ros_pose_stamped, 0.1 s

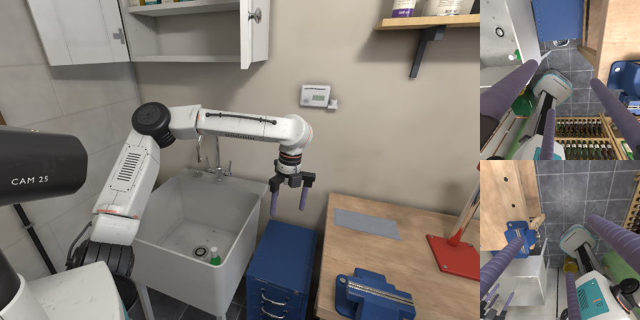R 614 -241 713, 0 0 -100, 0 -100 0, 116. L 580 292 548, -3 4 -100, 80 -60 -5, 98. Camera 225 -210 1004, 34 83 -44, 92 -39 -2
right_pose: {position: {x: 0.6142, y: -0.2408, z: 0.7134}, orientation: {x: -1.000, y: 0.000, z: 0.001, w: 0.000}}
right_gripper: {position: 0.1160}
left_pose: {position: {x: 0.5800, y: 0.2922, z: 0.5480}, orientation: {x: -0.895, y: -0.446, z: 0.007, w: 0.023}}
left_gripper: {position: 0.0980}

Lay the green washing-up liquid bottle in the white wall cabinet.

right_pose: {position: {x: 0.6137, y: -0.2404, z: 0.7138}, orientation: {x: -1.000, y: 0.000, z: 0.000, w: 0.000}}
left_pose: {position: {x: 0.5549, y: 0.3236, z: 0.5109}, orientation: {x: -0.924, y: -0.383, z: 0.010, w: 0.022}}
